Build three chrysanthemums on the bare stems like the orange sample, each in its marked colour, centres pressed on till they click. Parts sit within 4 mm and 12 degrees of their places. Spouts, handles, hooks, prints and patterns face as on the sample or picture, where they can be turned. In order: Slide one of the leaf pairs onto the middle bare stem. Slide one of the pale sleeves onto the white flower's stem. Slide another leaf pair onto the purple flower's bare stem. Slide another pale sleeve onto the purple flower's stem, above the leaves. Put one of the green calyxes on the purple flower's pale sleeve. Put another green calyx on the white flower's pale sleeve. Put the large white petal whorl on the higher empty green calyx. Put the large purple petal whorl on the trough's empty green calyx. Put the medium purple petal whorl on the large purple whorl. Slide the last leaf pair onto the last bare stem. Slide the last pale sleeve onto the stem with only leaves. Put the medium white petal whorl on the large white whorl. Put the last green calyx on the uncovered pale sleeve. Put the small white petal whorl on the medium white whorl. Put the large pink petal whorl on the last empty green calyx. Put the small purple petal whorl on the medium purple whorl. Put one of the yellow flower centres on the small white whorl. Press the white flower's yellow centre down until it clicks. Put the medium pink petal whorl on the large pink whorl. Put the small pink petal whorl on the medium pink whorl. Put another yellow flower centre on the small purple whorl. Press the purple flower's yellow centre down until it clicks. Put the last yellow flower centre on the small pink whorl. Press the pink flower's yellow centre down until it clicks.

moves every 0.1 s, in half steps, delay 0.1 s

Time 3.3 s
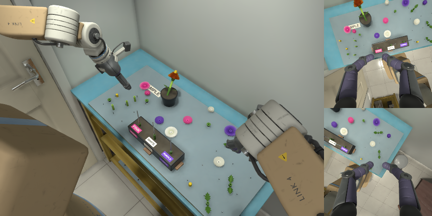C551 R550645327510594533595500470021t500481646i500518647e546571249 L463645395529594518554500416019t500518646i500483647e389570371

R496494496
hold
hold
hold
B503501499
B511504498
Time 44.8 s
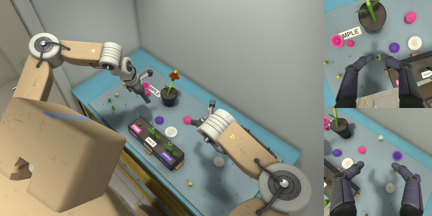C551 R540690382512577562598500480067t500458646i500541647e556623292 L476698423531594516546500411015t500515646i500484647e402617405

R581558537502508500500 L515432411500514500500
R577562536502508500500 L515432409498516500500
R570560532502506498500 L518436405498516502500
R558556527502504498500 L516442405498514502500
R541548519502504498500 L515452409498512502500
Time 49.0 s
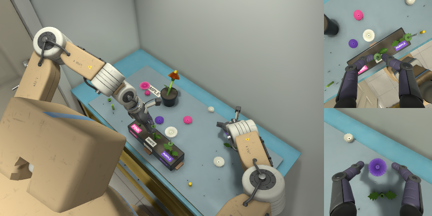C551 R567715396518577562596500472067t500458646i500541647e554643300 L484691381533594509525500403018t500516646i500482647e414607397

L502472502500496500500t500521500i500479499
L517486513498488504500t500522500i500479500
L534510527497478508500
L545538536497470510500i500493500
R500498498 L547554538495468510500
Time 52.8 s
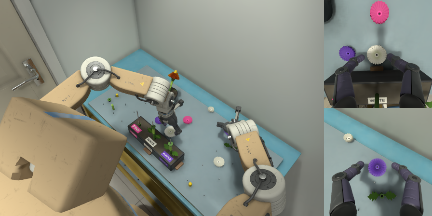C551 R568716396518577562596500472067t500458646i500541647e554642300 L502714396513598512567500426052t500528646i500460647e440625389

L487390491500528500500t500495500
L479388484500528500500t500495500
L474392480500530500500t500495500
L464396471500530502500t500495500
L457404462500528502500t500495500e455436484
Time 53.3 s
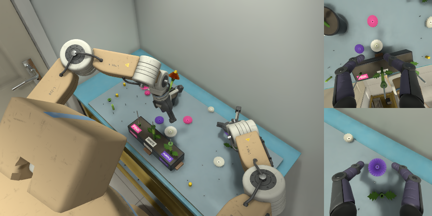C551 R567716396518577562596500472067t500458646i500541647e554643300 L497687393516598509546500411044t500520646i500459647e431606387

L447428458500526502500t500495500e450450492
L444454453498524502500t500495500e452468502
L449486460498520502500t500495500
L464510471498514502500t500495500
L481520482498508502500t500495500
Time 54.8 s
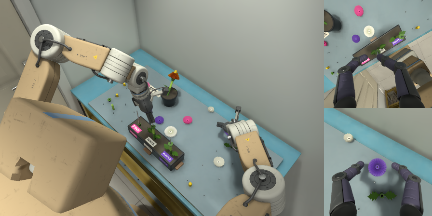C551 R567716396518577562596500472067t500458646i500541647e554643300 L484678381517599504524500403020t500505646i500468647e419600389

Li500505500
Li500505500
Li500505500
Li500505500
Li500505500
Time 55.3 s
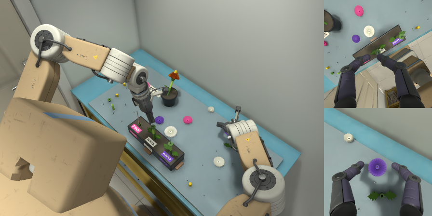C551 R567716396518577562596500472067t500458646i500541647e554643300 L484678381517599504524500403013t500505646i500475647e419600389

Li500505500
Li500505500
Li500505500
Li500505500
Lt500502500i500506500
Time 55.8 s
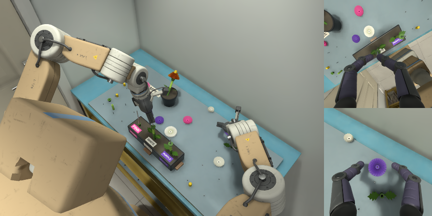C551 R567716396518577562596500472067t500458646i500541647e554643300 L484678381517599504524500403006t500505646i500482647e419600389

L502494502500498500500t500520500i500493500
L507488509500492500500t500526500i500479500
L519498518500484500500t500529500i500474500
L530518527502478498500t500521500
L537540533502472498500
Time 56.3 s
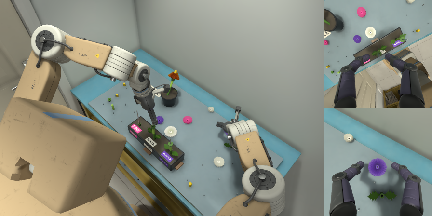C551 R567715396518577562596500472067t500458646i500541647e554643300 L486677384516599505530500405045t500530647i500469647e421600388

L537554535500468500500
L537566533500464500500
L534570529502464498500
L528574524502464498500
L524576520500466498500
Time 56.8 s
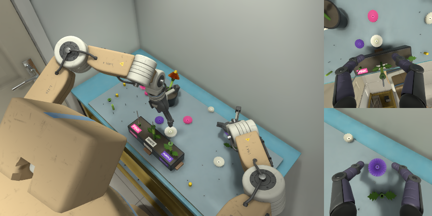C551 R567716396518577562596500472067t500458646i500541647e554643300 L497694393514599510558500419066t500542647i500459647e435613388

L519576516500466498500
L511570511502470498500
L505556506502474500500
L502544502500480500500
L500530500500486498500
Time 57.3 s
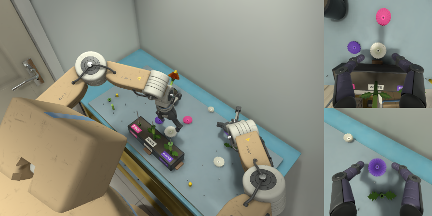C551 R567716396518577562596500472067t500458646i500541647e554643300 L501712397510599513578500437066t500542647i500459647e442625387

L498518500500492498500
L498508500
hold
L496498498
hold
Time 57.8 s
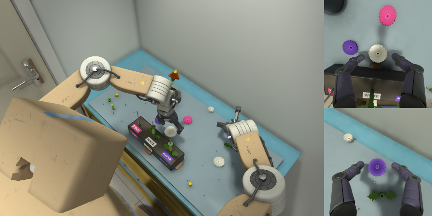C551 R568716396518577562596500472067t500458646i500541647e554643300 L501716397510599514581500441066t500542647i500459647e443627388

hold
L498506498
L498518498
L496526498
L496526500
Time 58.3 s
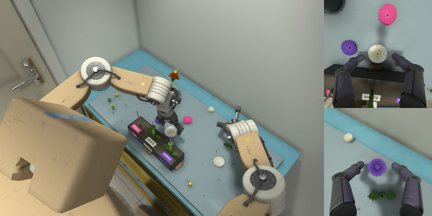C551 R568716396518577562596500472067t500458646i500541647e554643300 L501718397510599514581500441066t500542647i500459647e443630388

L498522500
L498516498
L496508498
hold
hold
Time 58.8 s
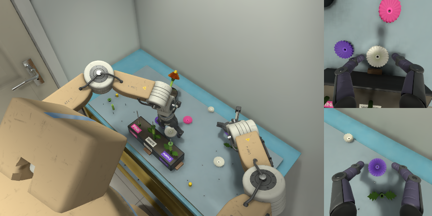C551 R567715396518577562596500472067t500458646i500541647e554643300 L501723397510598514581500441066t500542647i500459646e444632388

L496500498500498500500t500495499i500505500
L496500498500496500500
Lt500495500
Lt500495500i500505500
Lt500495500
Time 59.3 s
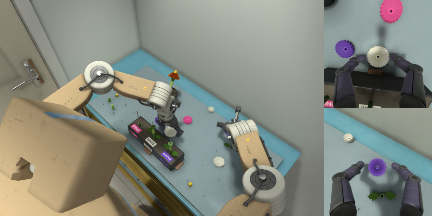C551 R567716396518577562596500472067t500458646i500541647e554643300 L501723397510598514582500442060t500537646i500460646e444632388

Lt500495500i500505500
Lt500495500i500500501
L498496498t500495500
L498484498t500495500
L496464498500502500500t500495500
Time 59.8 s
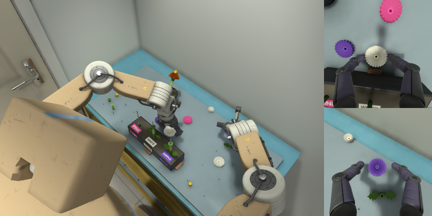C551 R568716396518577562596500472067t500458646i500541647e554643300 L501722397510599514582500442052t500529646i500460647e444631387

L496438498500510500500t500498500i500500499
L494418496500518500500t500498499i500507499
L491400493500524500500t500496498i500511498
L487392491500528500500
L479388486500530500500t500494499
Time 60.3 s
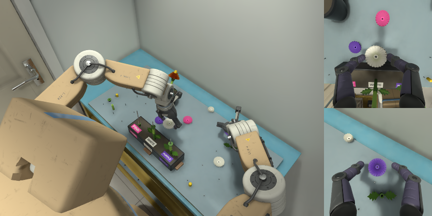C551 R568716396518577562596500472067t500458646i500541647e554643300 L500704396512598513573500432050t500528646i500462647e440621387

L474392478498530500500
L464394471498530500500
L457404462500528502500e451426480
L449428456500526502500e449436482
L446450451500524502500
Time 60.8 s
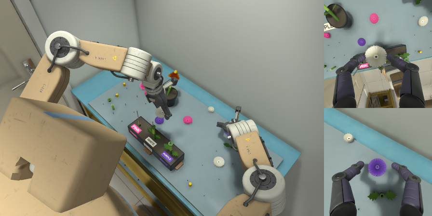C551 R567715396518577562596500472067t500458646i500541647e554643300 L492678389515598510553500415049t500528646i500462646e429603385

L453484458498518502500
L466510469498514500500
L481520482
L491516493500504502500
hold
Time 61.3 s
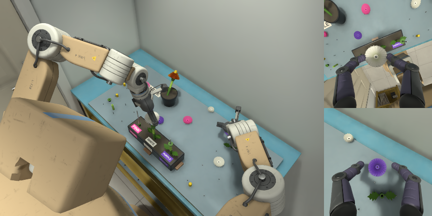C551 R567716396518577561596500472067t500458646i500541647e554643300 L484677381516598507541500409049t500528646i500462646e419598387

L498502498
hold
hold
R498510498 L500500494
R498522498 L501502490
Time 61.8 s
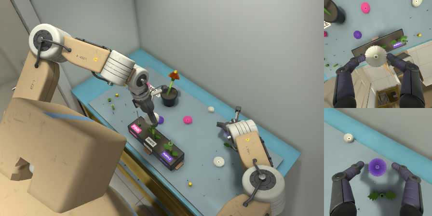C551 R567716396518577562596500472067t500458646i500541647e554643300 L484678381516599507541500409049t500528646i500462646e420598387

R498528498 L501504492
R496526498 L498506496
R496520498 L498508498
R496512498 L498512498
R498504498 L498516498
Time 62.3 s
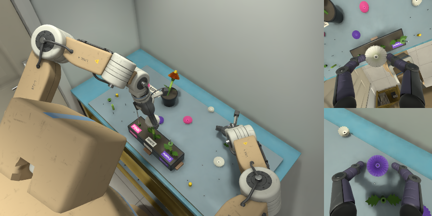C551 R567723396518577561596500472067t500458646i500541647e553647301 L484680380515599507541500409049t500528646i500462646e421599387

L498520498
L498524498
L498526498
L498522498
L498514498
